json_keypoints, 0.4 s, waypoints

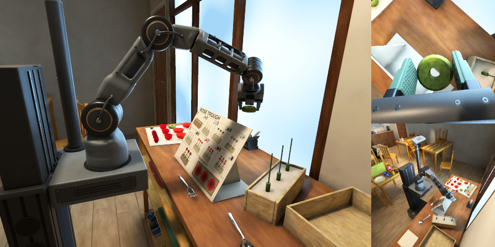R 628 -12 319, 38 51 -77, 80 -60 0, 57. Base. Camera 75 -744 500, 33 90 -28, 94 -35 0
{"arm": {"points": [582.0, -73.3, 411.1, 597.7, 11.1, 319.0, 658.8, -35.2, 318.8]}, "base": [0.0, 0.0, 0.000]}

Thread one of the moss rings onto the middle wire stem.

{"arm": {"points": [582.1, -178.9, 385.7, 595.0, -96.0, 293.7, 651.3, -131.8, 293.4]}, "base": [0.0, 0.0, -0.001]}
